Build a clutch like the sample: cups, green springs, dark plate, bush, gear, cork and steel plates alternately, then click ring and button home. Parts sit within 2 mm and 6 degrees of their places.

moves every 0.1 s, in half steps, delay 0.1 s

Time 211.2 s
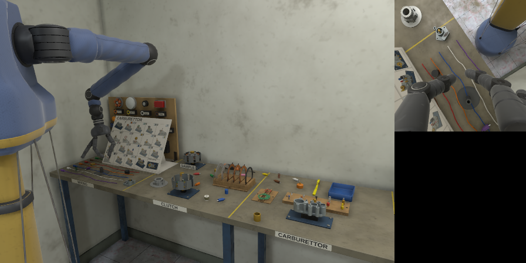C513 R355619660516596479407508464070t500480677i515519678m485626655e430476654

R407516546506520506500
R407518546506520506500
R409518546506522504500e436530525
R409518544504522504500e436524523
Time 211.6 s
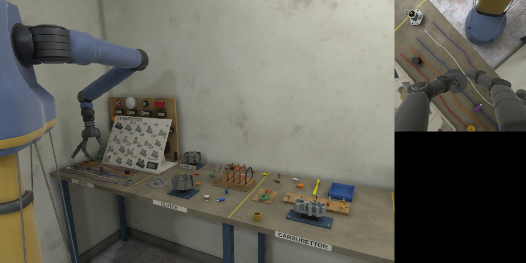C513 R335623671510597480402506479070t500480677i515519678m485626655e417483660

R407518546506520506500
R407518546506520506500
R409518544506522504500
R409520546506522504500
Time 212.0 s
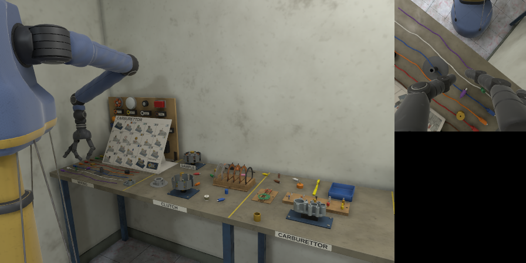C513 R315628681504598481400503496070t500480677i515519678m485626655e402489665

R413528542506520504500e432534511
R423534539506518504500e438532507
R450542523504512502500
R478546508
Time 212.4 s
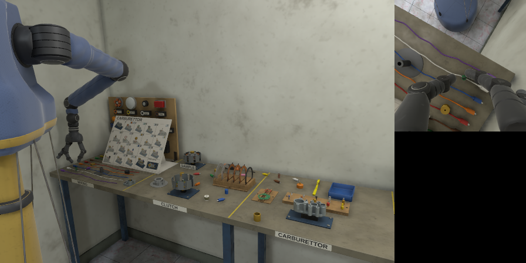C513 R297635691499599484401501510070t500480677i515519678m485626655e386496667

R496530500
hold
hold
hold
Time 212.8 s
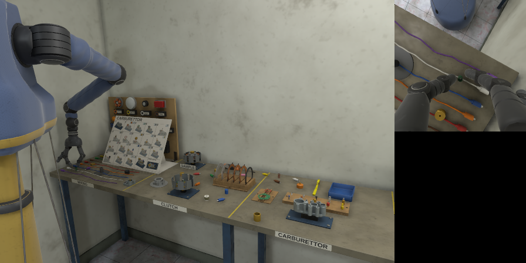C513 R296640691499599484401501511070t500480677i515519678m485626655e383501667

hold
hold
R498498500
hold
R498498498
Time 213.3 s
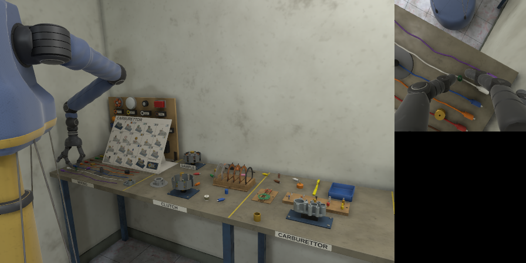C513 R296640691499599484401501511070t500480677i515519678m485626655e383501667

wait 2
R500508506
R500516514
R500518514
R500516510
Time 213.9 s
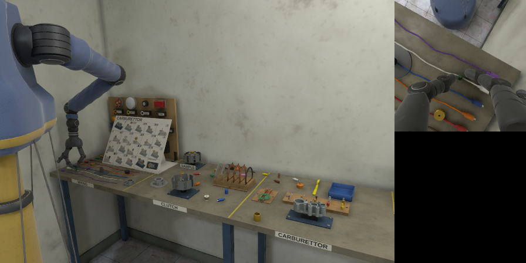C513 R296643693499599484401501511070t500480677i515519678m485626655e381502667

R500514502
R500512498
hold
R498500498
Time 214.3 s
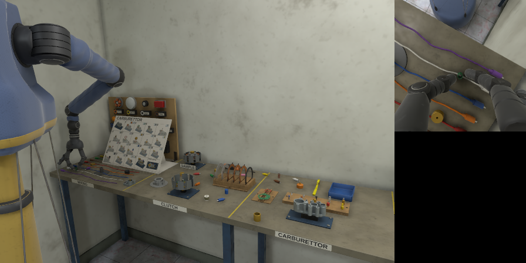C513 R296646695499599484401501511070t500480677i515519678m485626655e380505666

R498498498
hold
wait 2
Rt500506500i500492499
hold
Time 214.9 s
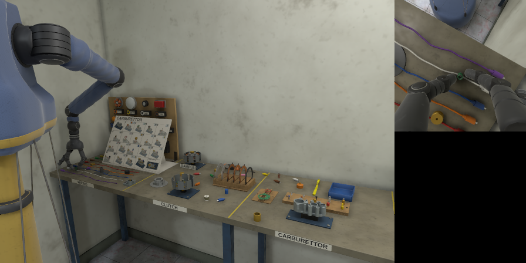C513 R296647695499599484401501511070t500480677i515519678m485626655e380505666

Ri500492499
Ri500493499
Rt500503500i500491498
Rt500505499i500490496
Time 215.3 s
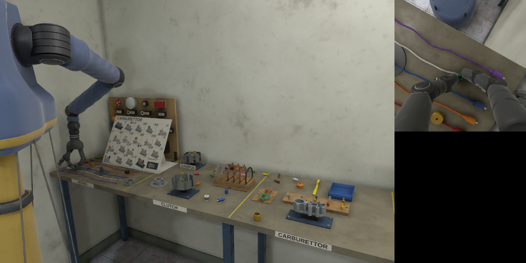C513 R296647695499599484401501511062t500484677i515512678m485626655e380505666

Rt500507498i500488495
Rt500509497
Rt500510496i500488495
Rt500511495
